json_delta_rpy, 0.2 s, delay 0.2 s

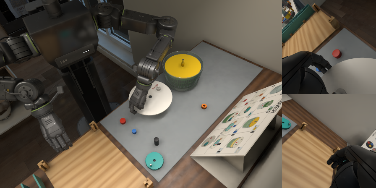R 514 -189 195, 0 0 -100, 100 0 0, 59, tips 13 3 105, 18 75 106, 3 75 105, -10 76 102, -24 78 91. L 473 132 80, -4 18 -98, -22 96 19, 55, tips 13 -5 105, 20 -73 105, 6 -73 105, -8 -34 50, -18 -33 45. Base. Camera 968 -89 804, -58 28 -77, 53 84 -10

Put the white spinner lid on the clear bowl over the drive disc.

{"right": {"grip": 0.74}, "left": {"position": {"x": -0.3, "y": 9.2, "z": 43.4}, "rotation": {"roll": 0.0, "pitch": -0.1, "yaw": 3.0}, "grip": 0.50, "ring": {"ring_x": -1.0, "ring_y": -1.0, "ring_z": -0.6}}}
